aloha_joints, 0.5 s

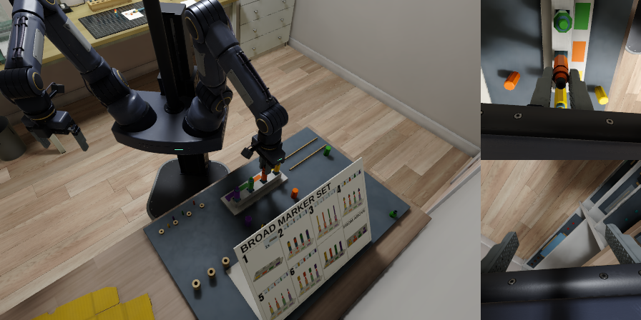R joints -29 8 -16 101 -18 78 18, 390 -201 1077, 0 0 -100, 0 100 0, 110. L joints -44 25 -89 110 12 56 82, 336 409 971, -1 1 -100, -77 -64 0, 20. Torso joints 495. Base. Camera 905 366 1726, -62 -4 -78, -9 100 2
[-0.761, 0.435, -1.562, 1.912, 0.210, 0.982, 1.423, 0.18, -0.507, 0.133, -0.271, 1.754, -0.312, 1.356, 0.319, 1.00, 0.495, 0.000, 0.000, 0.000]

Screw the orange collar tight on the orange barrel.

[-0.665, 0.213, -1.297, 1.920, -0.100, 0.954, 0.649, 0.15, -0.506, 0.134, -0.271, 1.753, -0.312, 1.356, 0.318, 1.00, 0.495, 0.000, 0.000, 0.000]
